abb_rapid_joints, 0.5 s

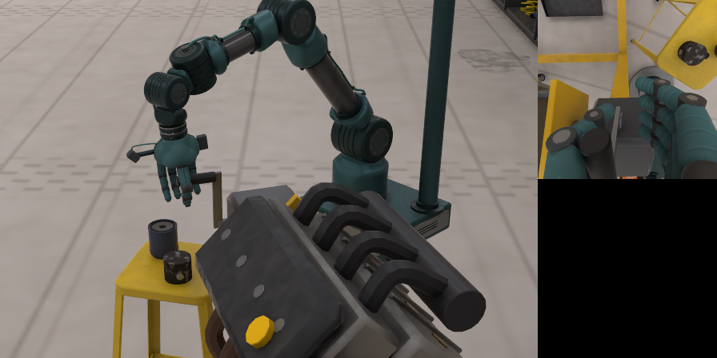R joints 2 32 80 -7 73 119, 620 -1 1006, -10 4 -99, -42 -91 1, 27, tips 0 -25 144, 35 17 146, 12 20 147, -12 20 147, -35 20 146. Camera 1616 1356 1803, -62 -67 -41, -73 68 0
MoveAbsJ [1.9,32.4,79.5,-6.9,73.5,119.4], vmax, fine, tool0;
g_MoveTo 27.4;
Set_thumb [0.0,-25.4,143.7];
Set_index [34.5,16.9,146.0];
Set_middle [11.5,20.2,146.6];
Set_ring [-11.5,20.2,146.9];
Set_little [-34.5,19.8,146.5];

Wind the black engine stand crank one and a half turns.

MoveAbsJ [1.6,32.5,78.5,-7.9,74.5,120.2], vmax, fine, tool0;
g_MoveTo 51.1;
Set_thumb [0.0,-38.4,144.8];
Set_index [34.5,33.3,147.0];
Set_middle [11.5,33.1,146.7];
Set_ring [-11.5,33.1,147.0];
Set_little [-34.5,32.7,146.8];
